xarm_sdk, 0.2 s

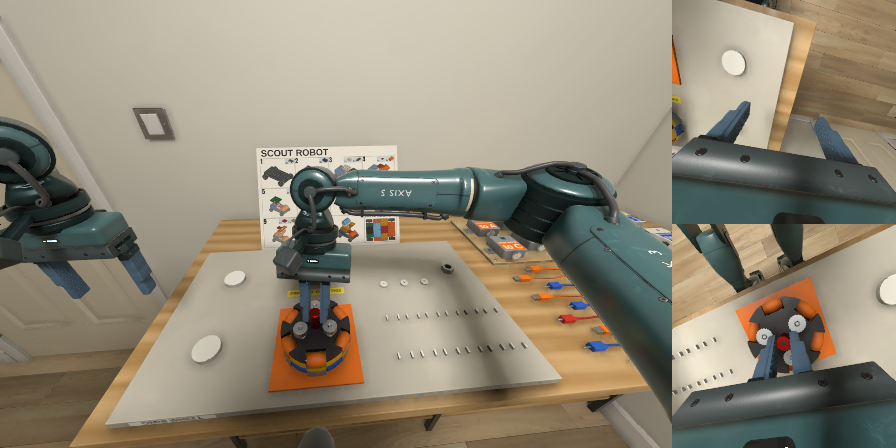R 360 12 98, -28 5 -96, 15 99 0, 18. L 385 323 158, 0 0 -100, -1 100 0, 90. Base. Head -4 32. Camera 119 -6 426, 84 -6 -53, -7 -100 0
right.set_servo_cartesian([360.0, 12.2, 98.3, 179.7, -16.5, 171.2])
right.set_gripper_position(136)
left.set_servo_cartesian([384.8, 323.1, 157.9, 179.9, 0.2, -179.3])
left.set_gripper_position(696)
base.move(0.0, 0.0, 0.0)
head.move(-4.0, 32.1)

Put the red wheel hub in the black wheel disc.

right.set_servo_cartesian([359.9, 11.2, 97.4, 179.8, -16.5, 171.2])
right.set_gripper_position(213)
left.set_servo_cartesian([385.1, 323.1, 157.8, 179.9, 0.2, -179.3])
base.move(0.1, -0.1, 0.0)
head.move(-3.9, 32.3)
